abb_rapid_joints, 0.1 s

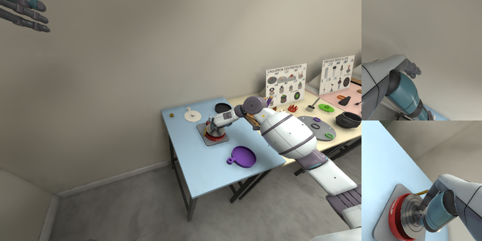R joints 35 48 -19 104 -100 69 105, 659 -293 934, 42 1 -91, 2 100 2, 1, tips 22 43 152, 24 73 154, 9 56 78. L joints 75 61 -16 117 75 -86 108, 657 308 1469, 40 -79 -46, -76 -57 32, 119, tips 21 14 152, 30 -130 154, 6 -130 154. Torso joints 535. Base. Camera 152 -11 1516, 71 -10 -70, -13 -99 0
T_ROB_R: MoveAbsJ [34.6,48.0,-18.7,104.2,-100.4,69.1,105.1], vmax, fine, tool0;
T_ROB_R: g_MoveTo 1.2;
T_ROB_R: Set_thumb [21.9,43.0,152.2];
T_ROB_R: Set_index [24.1,73.5,153.7];
T_ROB_R: Set_middle [8.7,55.6,78.5];
T_ROB_L: MoveAbsJ [74.7,60.9,-16.2,116.9,74.6,-86.4,107.9], vmax, fine, tool0;
T_ROB_L: g_MoveTo 119.0;
T_ROB_L: Set_thumb [21.4,13.5,151.9];
T_ROB_L: Set_index [29.9,-129.6,153.6];
T_ROB_L: Set_middle [5.8,-130.1,154.5];
Set_torso [535.1];
Set_base [0.0,0.0,0.0];

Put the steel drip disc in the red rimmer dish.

T_ROB_R: MoveAbsJ [33.6,47.4,-19.2,103.1,-101.0,67.7,103.6], vmax, fine, tool0;
T_ROB_R: g_MoveTo 0.0;
T_ROB_R: Set_thumb [22.9,56.7,148.0];
T_ROB_R: Set_index [26.4,59.6,148.8];
T_ROB_R: Set_middle [8.6,55.3,78.7];
T_ROB_L: MoveAbsJ [74.6,60.9,-16.2,116.9,74.6,-86.4,107.9], vmax, fine, tool0;
